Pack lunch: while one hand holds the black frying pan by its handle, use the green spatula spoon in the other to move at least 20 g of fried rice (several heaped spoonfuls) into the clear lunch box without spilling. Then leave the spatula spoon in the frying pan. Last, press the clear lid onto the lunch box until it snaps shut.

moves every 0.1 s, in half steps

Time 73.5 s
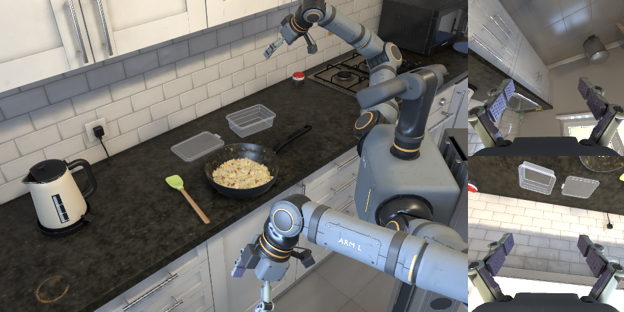C536 R534631591459575552429510431106e622636573 L498676376459590489525500403106e590621338

R502498499 L502498499
R504496498 L502496499
R504488498e500490500 L504488498e500490500
R504476498e498480501 L504476498e498482496
R502462499e497466503 L504464498e498468494
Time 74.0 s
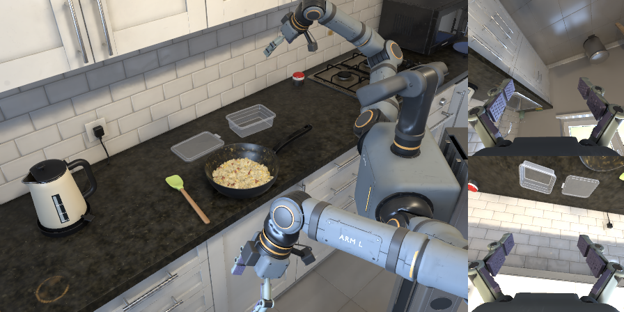C536 R534628591459575552429510431106e622634573 L498673376459590489525500403106e590619338

R502450499e500452500 L501452497e498452501
R502440499e506434493 L502442499e502440506
R504432498e513418484 L502432499e508428514
R504436498e510428487 L504436498e506434510
R504442498e504440494 L502442499e502442506
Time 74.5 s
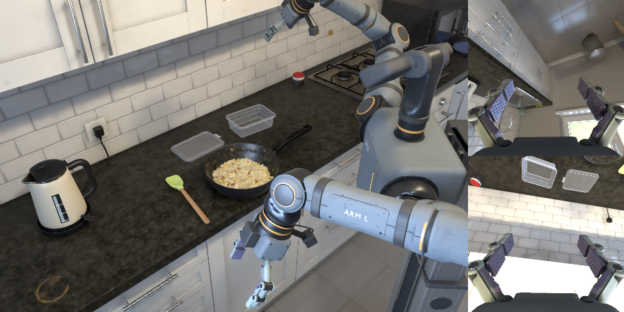C536 R534615591460575553429510431106e623619571 L498660376459590489525500403106e591605339

R501448497e498452501 L502448499e497450499
R501448497e499450503 L500450500e497450499
R502448499e500448500 L502448499e500448500
R504448498e500452500 L504450498e500452500
R504448498e502450499 L504448498e501450502
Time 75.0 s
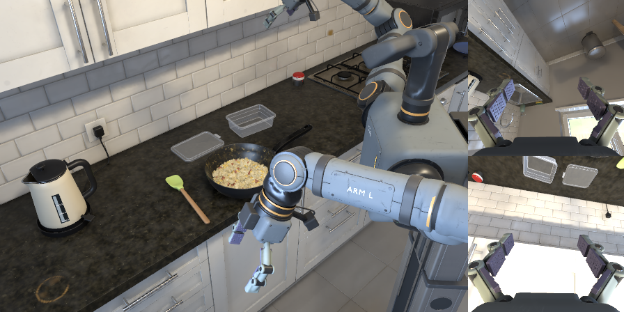C536 R534604591459575552429510431106e623608571 L498649376459590489525500403106e591594339

R504450498e498454501 L504450498e499452498
R504448498e498450501 L502448499e500450500
R502448499e499452503 L502450499e497450499
R502446499e502446499 L502446499e501446502
R502448499e500448500 L502448499e500448500
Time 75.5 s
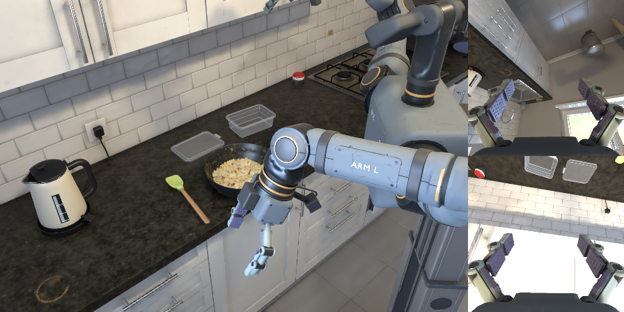C536 R534592591459575552429510431106e623597571 L498637376459590489525500403106e591583339

R504448498e500450500 L504448498e500450500
R504450498e499454503 L504450498e497452499
R504448498e500450500 L504450498e500450500
R502448499e500450500 L501450497e500450500
R502452499e496458506 L501454497e496456495
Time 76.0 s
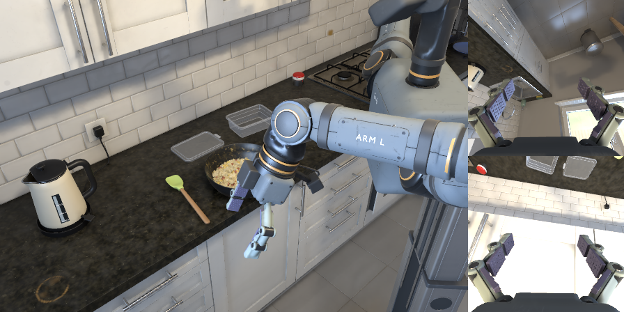C536 R534581591459575552429510431106e623585571 L498626376459590489525500403106e591571339

R504462498e486480519 L502462499e490468487
R503476497e487492516 L502476499e493480488
hold
hold
hold
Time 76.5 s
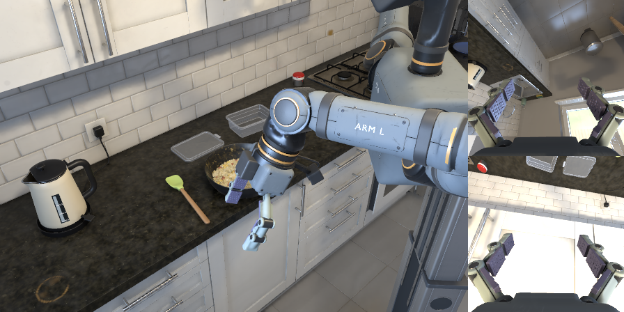C536 R534578591459575552429510431106e621583573 L498623376459590489525500403106e590567337

L506496498
hold
hold
R495508493500500500460 L498502501506500500460
R487522484499500498460 L491510504513498499460
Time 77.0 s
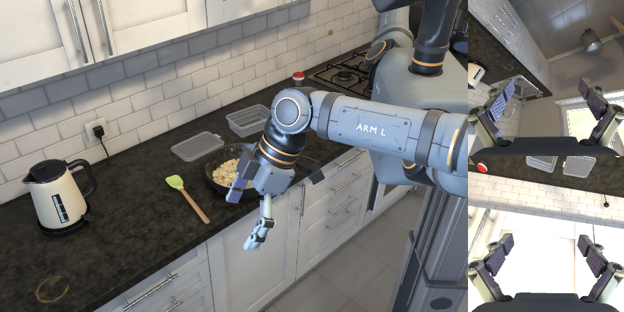C536 R533578590459575552429510431106e621583573 L498623376459591491525502403106e590568337

R475546469498498496460 L479520506523494499460
R465564456496498495500 L471530508532492498500
R458582446494500496463 L465538510538490497465
R459590441492502497500 L466544512540488497500
R462596440488504498500 L469548513541486494500
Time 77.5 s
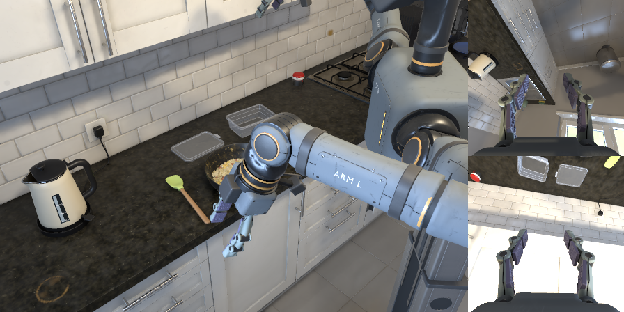C536 R524595580462578550429509431063e614588577 L491631379461591512532525409062e582585329

R468598442485506500500 L474550515540486492500
R472600447481512501500 L476552516539486490500
R475602450477516503500e458548513 L477556518539486489500e472600494
R477602455474520504500e461550511 L480562519538484487500
R478600462472524505500e467546509 L482566520538484487500
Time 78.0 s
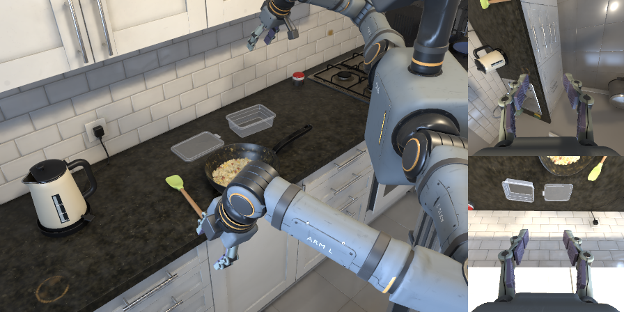C536 R517618569465584541421497439062e604599581 L484644383466587536545548425062e575609326

R482592473472530505500e484516502 L486568523537484485500
R486582482471532503500e492498501 L489568526536484483500
R492572490473534502500e494498500 L493570531536484481500
R492568497475532502500e496494500 L498574533535484479500
R494566500477534501500e498482496 L500576537535484479500
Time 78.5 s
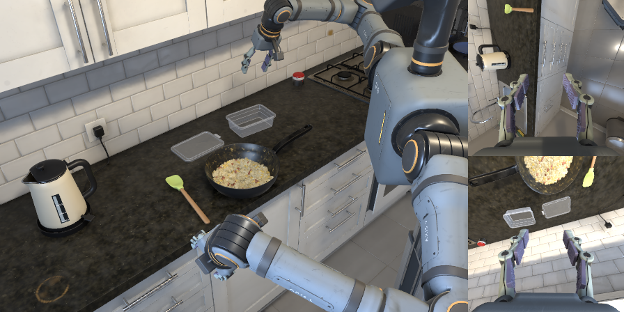C536 R513637565473591531409485462062e602601581 L481660389473578556561559447062e572631330

R496566506476534499500e496466495 L501576540534486477500
R497564510478536498500 L506576547534486477500
R501564513480536498500 L510576550533486476500
R502562514481538497500 L512576556533486476500
R505562517482538494500 L515574559532488474500
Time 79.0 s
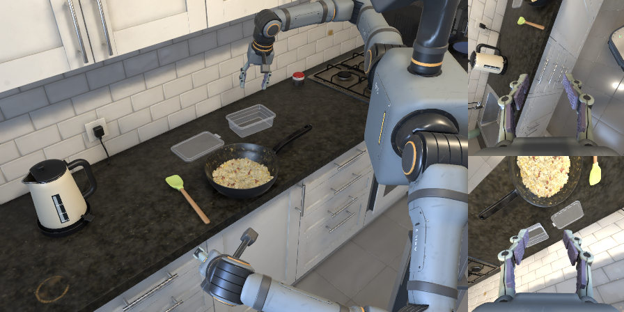C536 R512652568482596522402484493062e600595580 L482678400480566573577557470062e572653340

R508562519484538493500 L520572565532488472500
R509564518484538492500 L524570568530488473500
R512566519484538492500 L526568574529490471500
R515566522485538491500 L530564579529490471500
R519566520487538490500 L531562582531492470500
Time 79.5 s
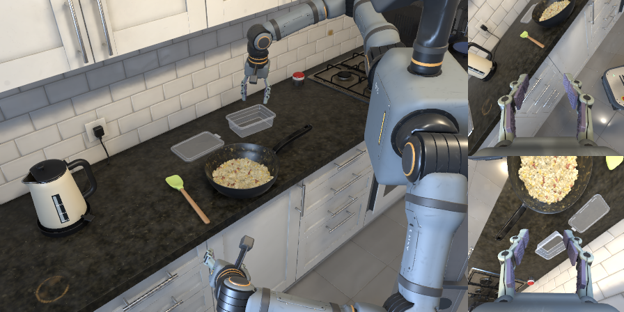C536 R514667572495599514403492524062e595587578 L488694417486550585590542489062e575669356

R522568521489538489500 L536558587531492470500
R525568520490538487500 L538552593531494470500
R528568521490538487500 L541548596528494469500
R532568519491538484500 L545542598528496469500
R534570521491538484500 L545536600528496469500
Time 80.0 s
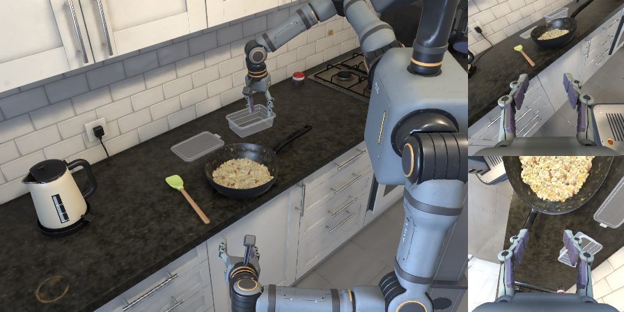C536 R519684577509599505415505552062e586585576 L496706439492532595598520501062e581680376

R538570519493536483500 L546526602528498469500
R542570518495536483500 L544520597527498470500
R547570513495536483500 L536512578521500476500
R548570513496536480500 L528506553515500483500
R549566510496536480500 L514500524
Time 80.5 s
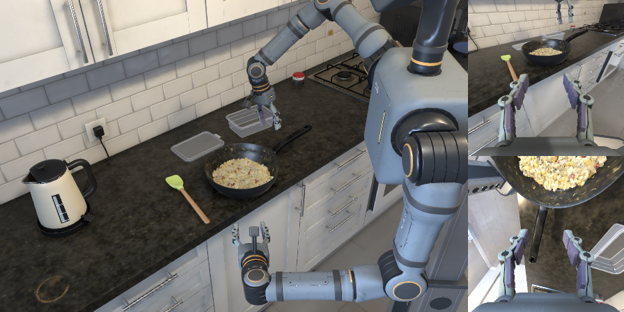C536 R529701582523597495435519573062e575588574 L504710457496516599600501504062e586684393

R549560508499532481500 L507500506503500497500
R541546505498524486500
R531530502501516491500
R518514501500508496500
hold
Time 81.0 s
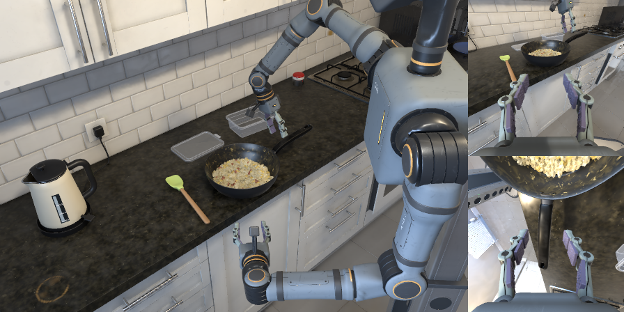C536 R535709583531595490449525582062e568593573 L504710458496516599600500504062e586684394

hold
R503496497500500500500
L501498497
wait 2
R503496497
R505494496 L505496496
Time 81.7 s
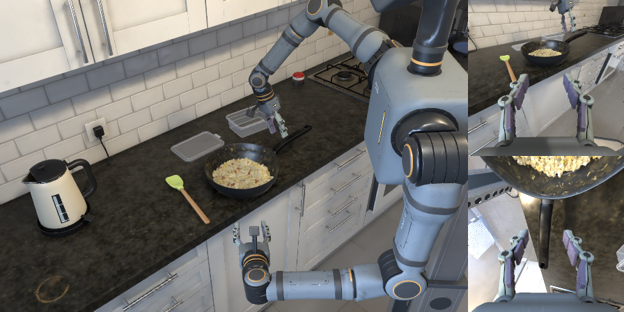C536 R536709583531595490449525582062e568593573 L504710458496516599600500504062e586684394

hold
hold
hold
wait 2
R505494502
R510488509
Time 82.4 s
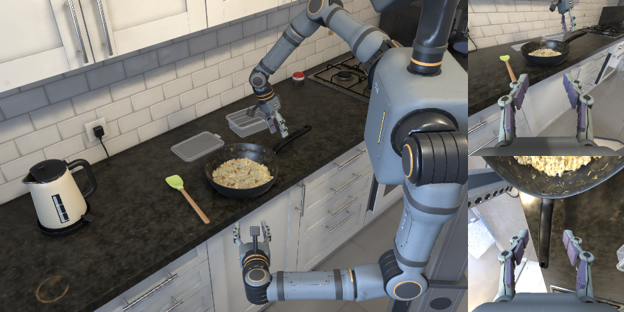C536 R536709583531594490449526582062e569593573 L505709458496516599600500504062e587684394

R518478518
R527472528500502500500
R535470533
R540472535
R542478535499500498500
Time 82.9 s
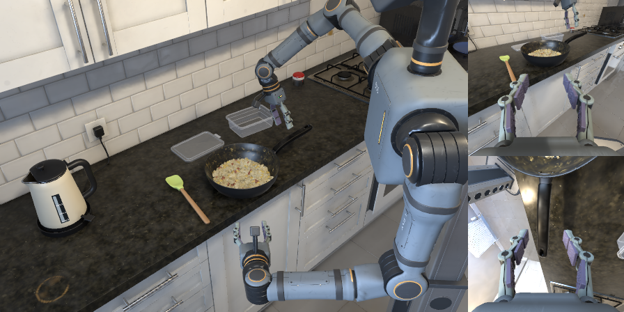C536 R542703590530595489449526582062e584596579 L505709458496516599600500504062e587684394

R542486528
R538494519499500498500
R528504506499500498500e576600506
R517512495e557610496
R504516483e535616486
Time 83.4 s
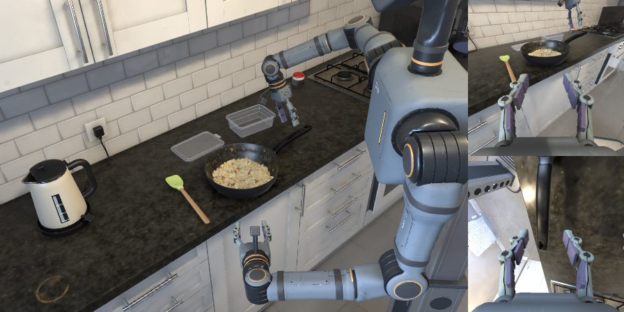C536 R547704593531594488450527582062e601615581 L505709458496516599600500504062e587684394

R488518470
R473516461502498499500
R465514456
R460508456
R462502459503500501500
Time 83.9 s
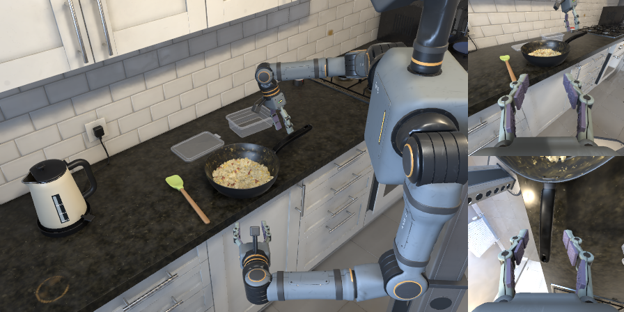C536 R540707585532594489449527582062e602641575 L505709458496516599600500504062e587684394

R469498467
R479496476
R489498485502500499500
hold
hold
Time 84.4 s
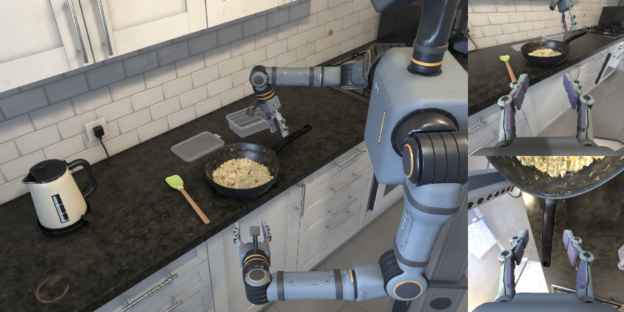C536 R536707582532594490449526582062e598649571 L505709458496516599600500504062e587684394

hold
R504504498
R507512495
R510528494
R512540493
R514548492
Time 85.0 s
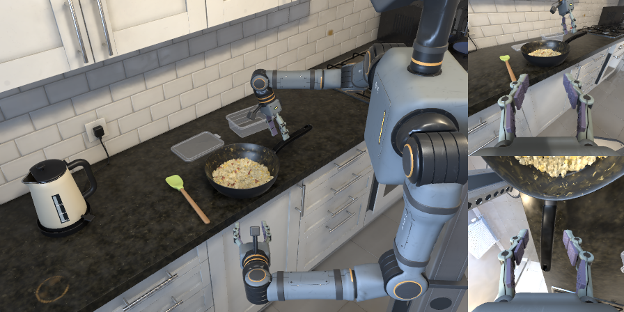C536 R537711581532594490449526582062e598651569 L505709458496516599600500504062e587684394

R512546493
R510536492
R508526494501500502500
hold
hold
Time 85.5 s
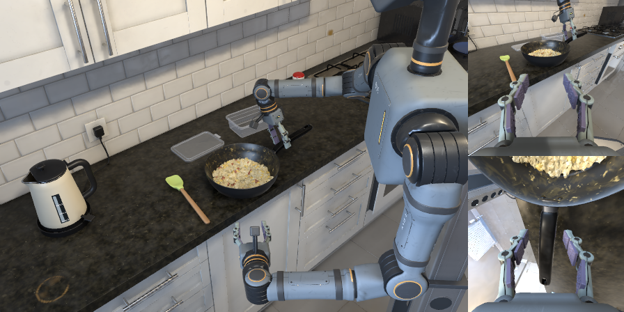C536 R539720580531594490449526582062e600655567 L505709458496516599600500504062e587684394

hold
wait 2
R503498497500500500460
R503498497500500500460
R503498497500500500460
R502498499500500500460
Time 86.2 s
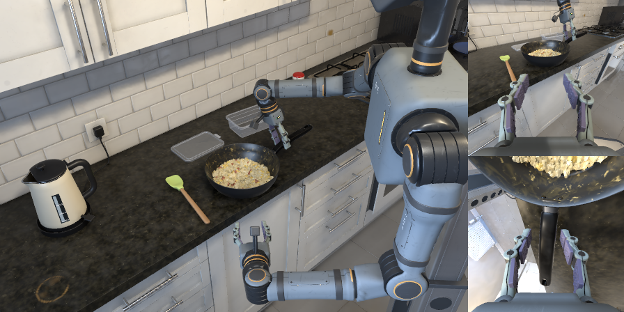C536 R539720580531594490449526582046e600654567 L505709458496516599600500504062e587684394

R502496499500500500460
R502496499500500500461
R503496497
hold
hold
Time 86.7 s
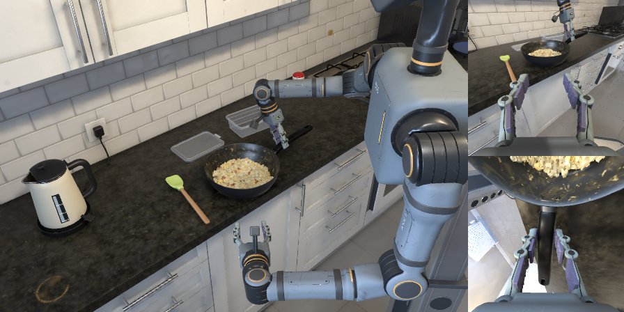C536 R539720580531594490450525583030e600654567 L505709458496516599600500504062e587684394

hold
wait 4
R508496488498502501500
R512496478498510501500
R524496458498522501500
R530496440498530501500
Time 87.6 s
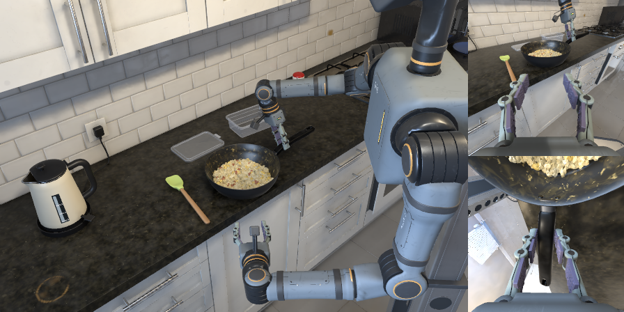C536 R540720577530595488456525586029e602652568 L505709458496516599600500504062e587684394

R534496430498538501500
R531496427497542499500
R526496427496544500500
R519496425496546500500
R515496425496544500500
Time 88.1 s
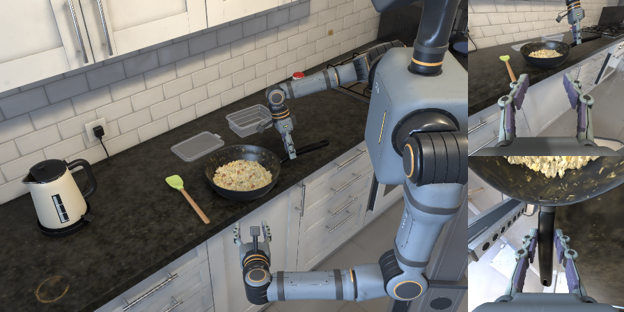C536 R546720563525595480483524596029e610641574 L505709457496516599600500504062e587684394

R509496423496544500500
R505496422496544500500
R501496422496544500500
R494496422496544500500
R488496423496544502500
